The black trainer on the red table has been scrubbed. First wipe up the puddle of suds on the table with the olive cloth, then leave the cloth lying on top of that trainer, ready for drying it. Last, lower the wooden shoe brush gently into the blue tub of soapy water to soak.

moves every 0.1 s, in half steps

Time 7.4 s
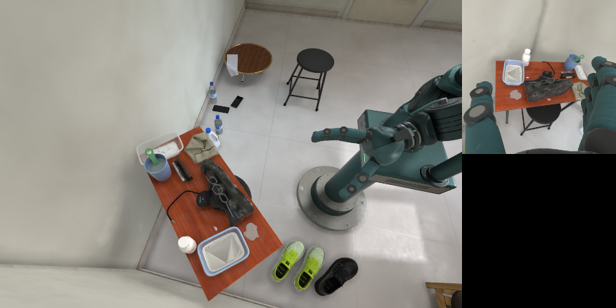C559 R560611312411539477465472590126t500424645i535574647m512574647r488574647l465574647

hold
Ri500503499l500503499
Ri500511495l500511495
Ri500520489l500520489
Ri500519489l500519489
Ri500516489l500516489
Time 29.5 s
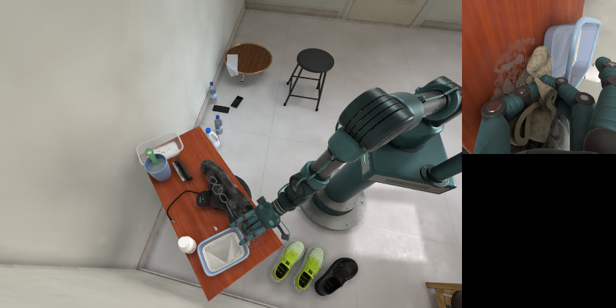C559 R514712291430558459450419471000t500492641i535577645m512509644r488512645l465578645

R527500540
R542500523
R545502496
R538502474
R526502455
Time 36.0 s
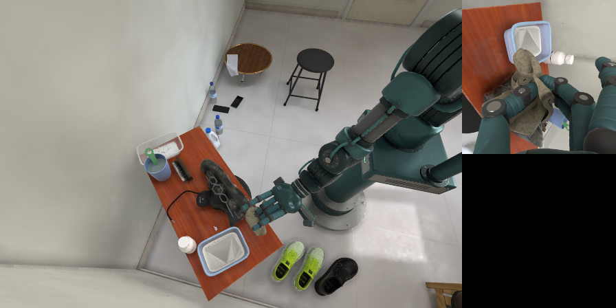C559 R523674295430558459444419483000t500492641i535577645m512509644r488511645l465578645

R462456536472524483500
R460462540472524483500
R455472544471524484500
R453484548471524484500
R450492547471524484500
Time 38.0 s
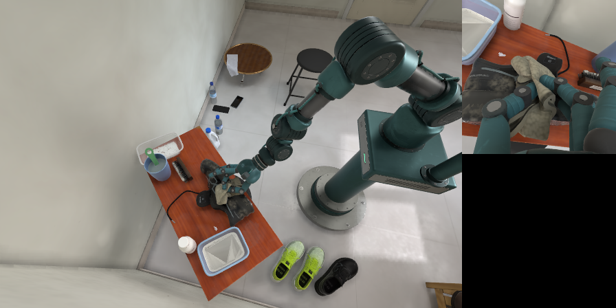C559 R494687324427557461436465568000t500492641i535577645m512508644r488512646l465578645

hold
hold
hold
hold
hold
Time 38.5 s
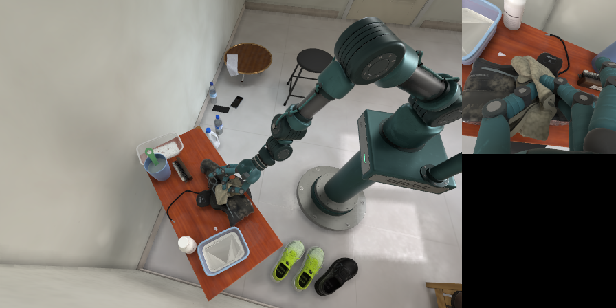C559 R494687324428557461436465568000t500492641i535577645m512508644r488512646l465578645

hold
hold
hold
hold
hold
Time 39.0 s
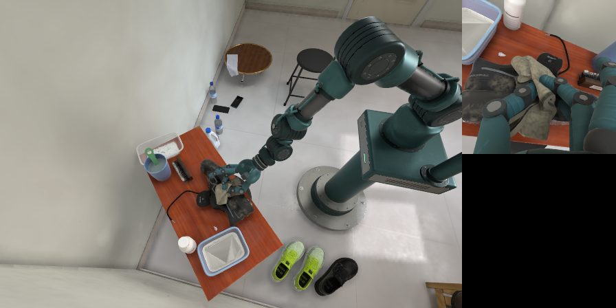C559 R494687324428557461436465568000t500492641i535577645m512508644r488512646l465578645

hold
hold
hold
hold
hold
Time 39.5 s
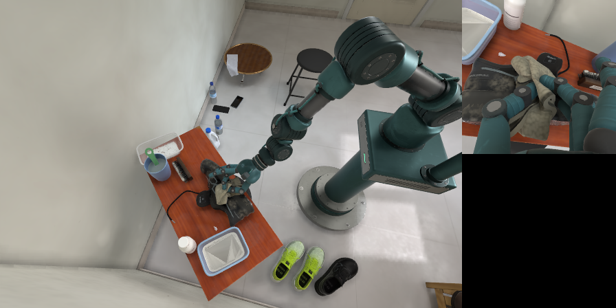C559 R494687324428557461436465568000t500492641i535577645m512508644r488512646l465578645

hold
hold
Rt500516492m500488494r500485493
Rt500502501i500499500m500501501r500497500
Rt500474510i500498501m500521506r500519505l500498501
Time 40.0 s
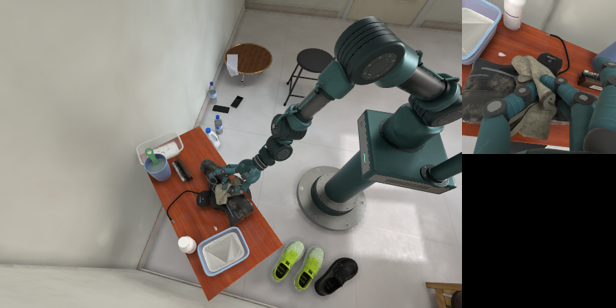C559 R494687324428557461436465568002t500491642i535577645m512510645r488513647l465578645

Rt500449509i500497501m500550506r500547505l500497502
Rt500440503m500551503r500555500l500497502
Rt500449495r500534498
Rt500468493m500521495r500521495
Rt500481494m500515496r500512497l500499500
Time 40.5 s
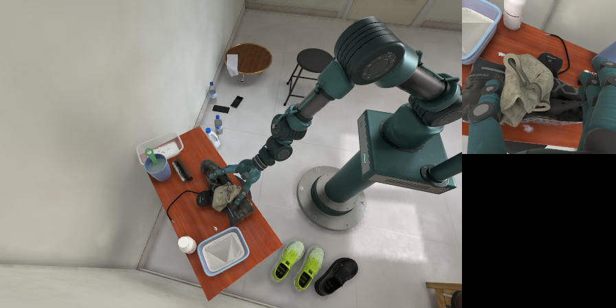C559 R494687324428557461436465568117t500432648i535574646m512566649r488568649l465575647

Rt500489496
hold
Rr500501499
hold
R504494499
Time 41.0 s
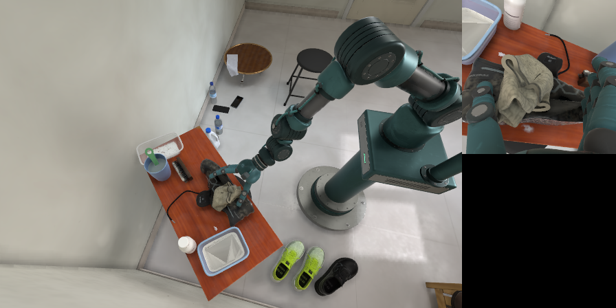C559 R494687324428557461436465568126t500424645i535574646m512574647r488574647l465574647

R517478500
R529454498500498500500t500502500i500496501m500498500r500498500l500498500
R530422497507494500500t500506500i500493501m500494500r500494500l500494500
R518406501514490499500t500509499i500490500m500491499r500491500l500491500
R492412509520488500500t500510499i500490500m500490499r500490500l500490500
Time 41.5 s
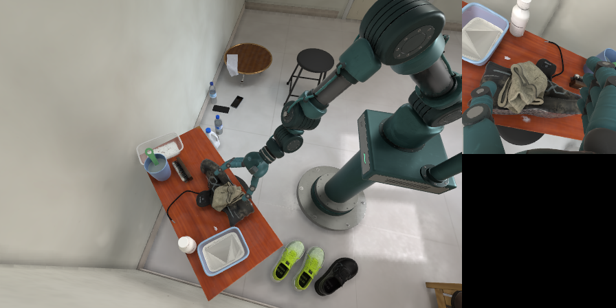C559 R499671324429559461433461563116t500432645i535565647m512565647r488566647l465566647

R469438518524484499500t500509499i500490500m500490500r500490500l500490500
R456464521532480499500t500507500i500490500m500490500r500490500l500490500
R454482522534480499500t500506500i500489500m500490500r500489500l500490500
R446494525534480499500t500507500i500489500m500489500r500489500l500489500
R439498528534478499500t500507499i500489500m500489500r500489500l500489500
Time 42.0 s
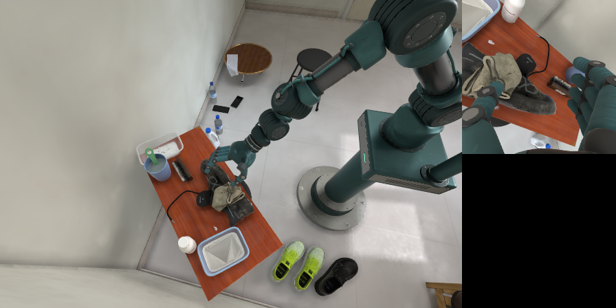C559 R488664330436570468424448538091t500441645i535549647m512550647r488550647l465550647

R434500529534478499500t500508499i500489500m500489500r500489500l500489500
R436498528534478499500t500509499i500489500m500489500r500488500l500489500
R438500527534480499500t500510500i500489500m500489500r500488500l500489500
R438502527534480499500t500511500i500495500m500495500r500495500l500495500
R441504524533478500500t500511500i500496500m500495500r500496500l500495500
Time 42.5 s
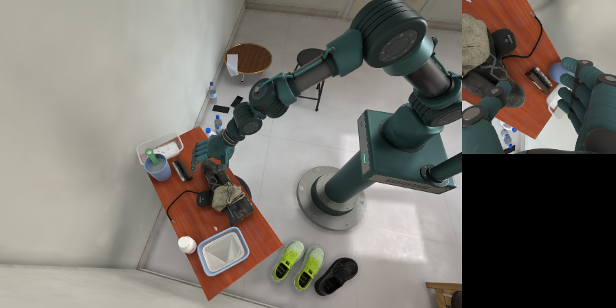C559 R472665337443579478419442506065t500452645i535535647m512536647r488535647l465536647

R445504524533478500500t500511500
R450506523536478501500t500510500
R448512521536480501500t500503499i500497499m500498499r500497499l500497499
R433522528534480499500i500499500m500499500r500499500l500499500
R425536534533480500500t500502500
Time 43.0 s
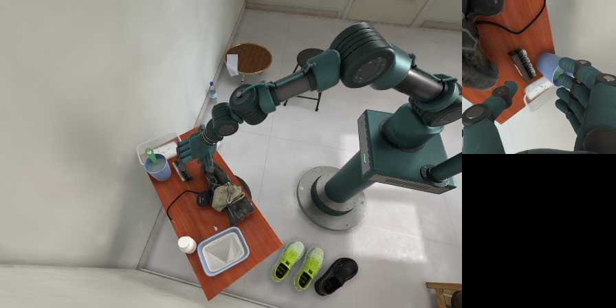C559 R457668344446584492420446474055t500460644i535533647m512533647r488533647l465533647

R427550532534478499500t500503500i500499500m500499500r500499500l500499500
R439556526533480500500t500511498i500496499m500496499r500496499l500496499
R450562520528482501500t500502500i500500499m500500499r500500499l500500499
R462562519522486503500t500501500i500501500m500501500r500501500l500501500
R478560511514492502500
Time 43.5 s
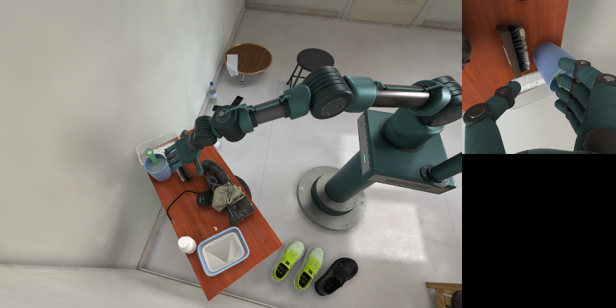C559 R444683351447585504426456450049t500465644i535532646m512532646r488532646l465532646

R491552504
R497530500
hold
R499498498
hold
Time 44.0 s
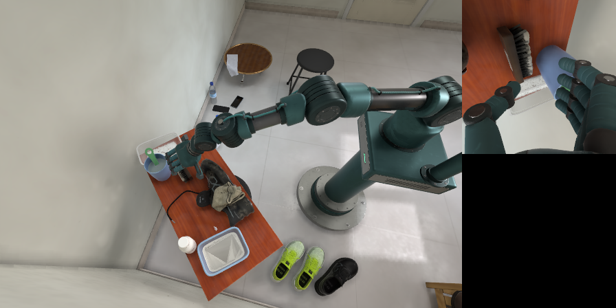C559 R444688351447584505426456449050t500465644i535533646m512533646r488533646l465533647

Ri500501500m500501500r500501500l500501500
R500516503499500498500t500499500
R500538507496498498500
R497562510i500501500l500501500
R495570506
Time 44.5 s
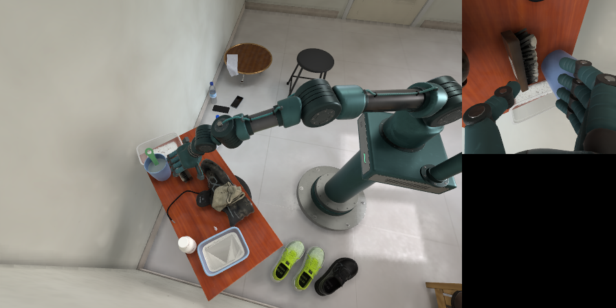C559 R443697352447585503426456449051t500464644i535533646m512533646r488533646l465533646

R496570501500498500500
R496558501
R498548501
R502540499t500500501l500499500
R502528499t500501500l500499500
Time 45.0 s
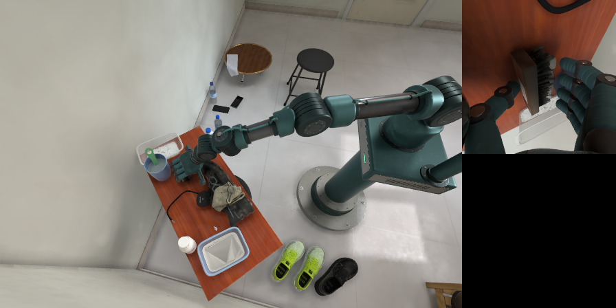C559 R443710352447585503426456448051t500464644i535534646m512533646r488533646l465533646

R500514500t500506499i500498500m500498500r500498500l500498500
R500508500t500502500
Rt500503500
Rt500509499i500496500m500496500r500496500l500496500
Rt500515497i500494499m500494499r500494499l500493499
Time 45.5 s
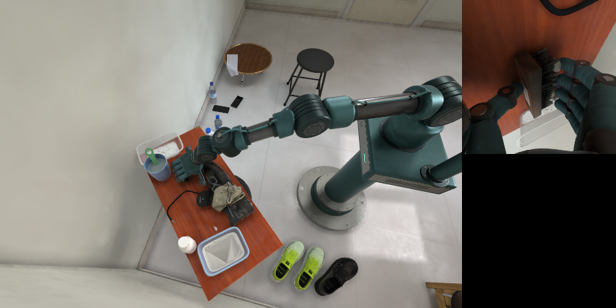C559 R443711352447585503426456448042t500470644i535531646m512531646r488530646l465530647

Rt500522493i500491498m500490498r500491498l500490498
Rt500521493i500492498m500489498r500490498l500491498
Rt500522492i500490498m500485497r500487498l500492498
Rt500521493m500484497
Rt500517495i500491499r500489499l500498500
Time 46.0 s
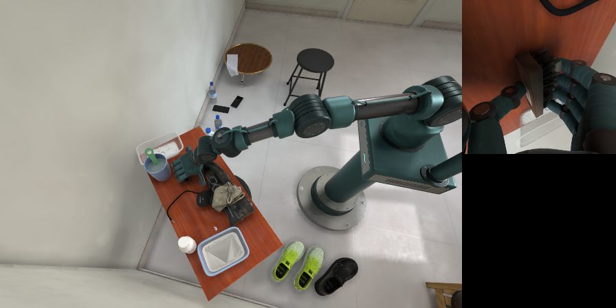C559 R443711352447585503427456448037t500474643i535527646m512531647r488528646l465520644

Rt500514496i500493499m500487497r500492499l500501501
R500500500t500515496m500487497l500500501
R500486500t500519494i500492498m500485497r500491498l500499500
R498462501t500520493l500498499
R500434500t500514496i500495499m500488497r500493499l500501500
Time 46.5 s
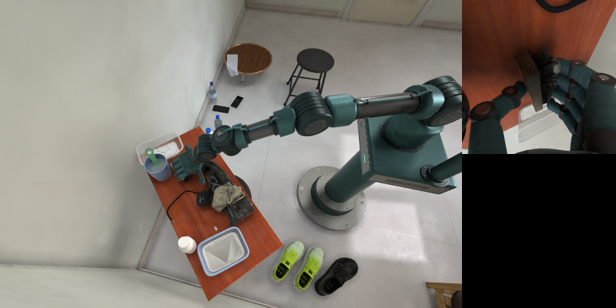C559 R443706352447585503427456448035t500475643i535525646m512529647r488527646l465519644

R505416496
R512404486503492500500t500514496l500501501
R516402475506482501500t500517494i500494499m500487497r500492498l500499500
R522406459510472503500t500519493m500486496r500491498l500498499
R530414443512468503500t500521492i500493498m500485496l500497499
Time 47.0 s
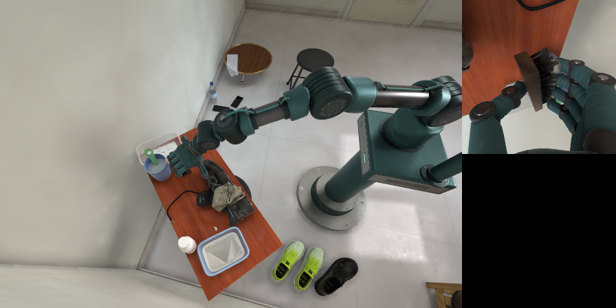C559 R447683346446584499435458437035t500475643i535525646m512529647r488526646l465519644

R534432432512464503500
R534454435512462503500t500522492i500491498m500483496r500489498l500497500
R535476436512462503500
R537482430512462503500
R541488424512460503500
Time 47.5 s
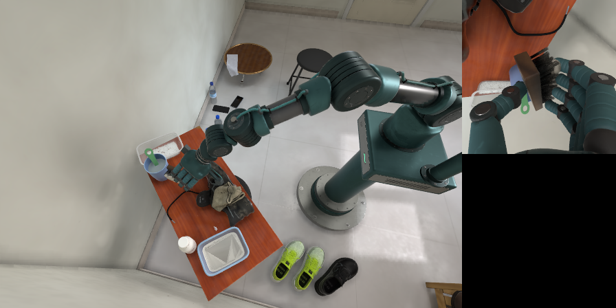C559 R455674328445583491461464415035t500475643i535525646m512529647r488526647l465516644

R543490420514460505500
R546494418514460505500
R547498420514462502500
R546498428513462500500
R546502431513462498500
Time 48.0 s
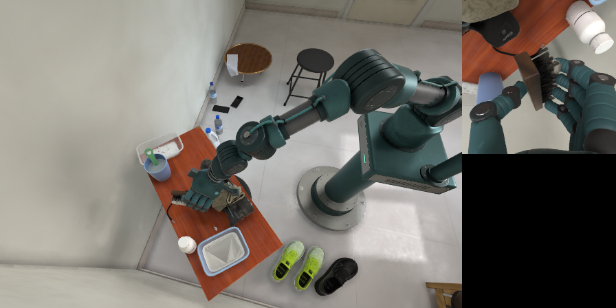C559 R467673309448583482493475404035t500475643i535525646m512529647r488526647l465516644

R545502436515462496500
R545506436516464495500
R546506438515464496500
R544508439515462496500
R546510441515462496500
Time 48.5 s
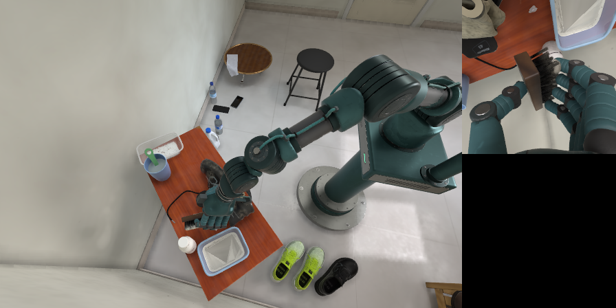C559 R478675293457588478525488404035t500475643i535525646m512529647r488526647l465516644

R544512445516462495500
R543518448515464496500
R539522448514466495500
R542542446512470496500
R542562446510476497500
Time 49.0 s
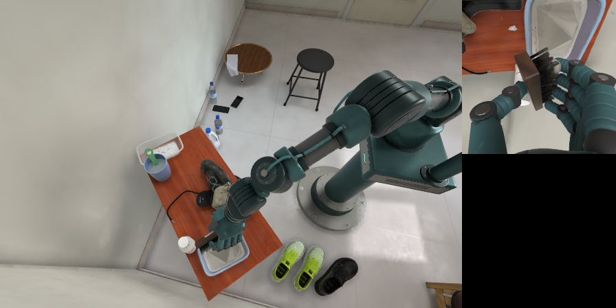C559 R489682279467592478551498414035t500475643i535525646m512529647r488526647l465516644

R540570453506482498500r500488497
R526556465504488499500
R516536481
hold
R500502500500500500500
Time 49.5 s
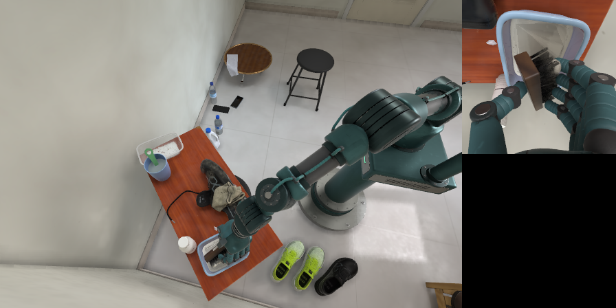C559 R494692273469593478557500418035t500475643i535525646m512529647r488526647l465516644

hold
R500500500
R501504502
R502518499493504500500
R505534496490506500500
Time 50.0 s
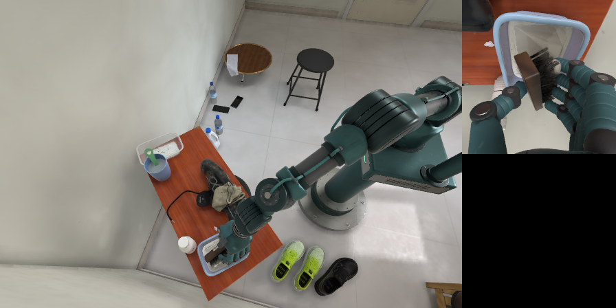C559 R494695272469592476556498417035t500475643i535525646m512529647r488526647l465516644

R503538498490506500500
R503534498
R500532500497502500500
R502528499
R500522500
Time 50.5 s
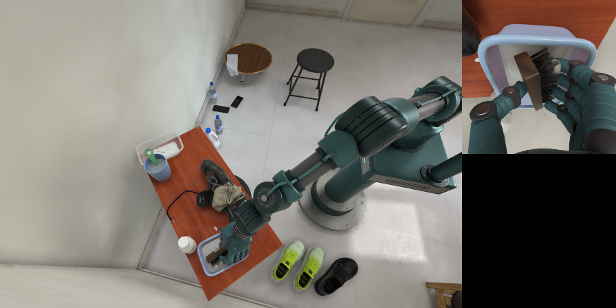C559 R494703272468591474554495416035t500475643i535525646m512529647r488526647l465516644

R500518500
R500518500
R500516500
R500516500
R500514500t500518494i500494499m500484496r500489497l500501500
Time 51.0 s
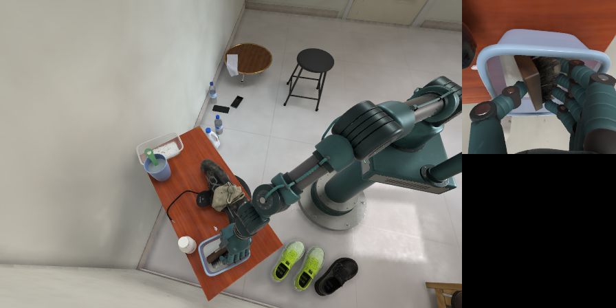C559 R494707272468591474554495416035t500475643i535525646m512529647r488527647l465516644

R500510500t500514496i500495499m500485496r500491497l500502500
Rt500518494i500492498m500487497r500490498l500501500
Rt500521492i500491498m500486497l500499500
Rt500524491m500485497r500488498l500498500
Ri500490498
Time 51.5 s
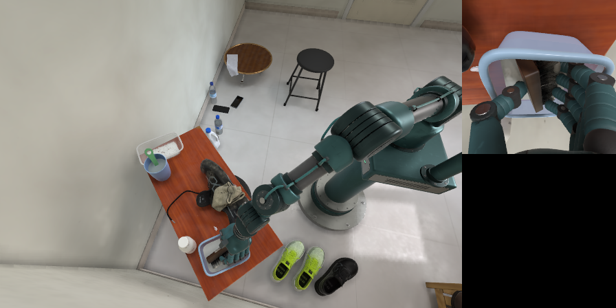C559 R494707272468591473554494416035t500476643i535525647m512530647r488527647l465516644

Rt500519493i500492498m500487497r500490498l500501500
R500502503t500507498i500498499m500493499r500496499l500507502
Rt500495500i500503499m500498499r500501499l500513502
Rt500493501i500504500m500499499r500502500l500512502
Rt500492501i500504500r500503500
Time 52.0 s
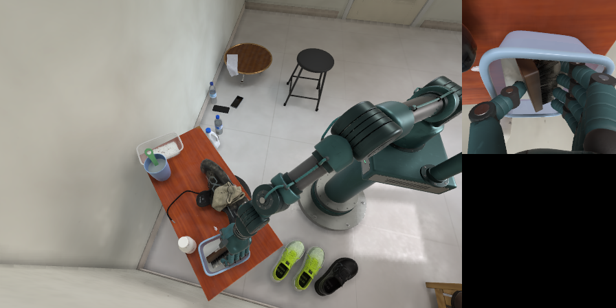C559 R494707272468591474554495416038t500473644i535526647m512531647r488528646l465527646

Rt500492501i500505500
R500488500t500492501i500506500r500503500
R500466500t500492501i500507500r500501500
R500444500i500506500
R501432502t500498500i500501500m500501500l500501500
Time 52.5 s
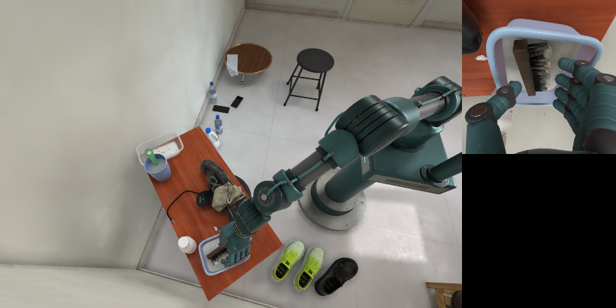C559 R494700272468591474554495416046t500466645i535532646m512530647r488530646l465529647

R505424504495500506500t500497500i500502500m500504500r500504500l500505500
R509412506489500516500t500495500i500505500m500508500r500507500l500508500
R514402509485500524500t500491500i500509500m500510500r500510500l500511500
R520398513483500528500t500489500i500511500m500511500r500511500l500512500
R525404516482500529500t500488500i500512500m500512500r500512500l500512500
